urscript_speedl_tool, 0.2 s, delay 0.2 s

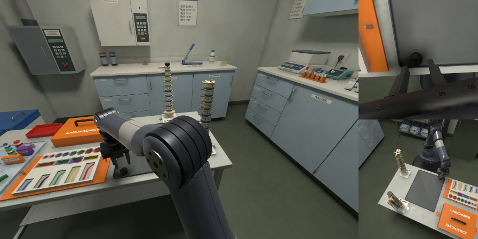R -244 473 400, 1 100 1, 90 -1 44, 39. Base. Head -12 32. Camera 540, 0 53 85, 100 0 0

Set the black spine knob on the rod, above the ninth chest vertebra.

speedl(in_tool([0.001, 0.002, 0.003, 0.00, 0.00, 0.00]), a=5)
rq_move(164)
set_base([0.000, 0.000, 0.00])
set_head([0.00, 0.00])
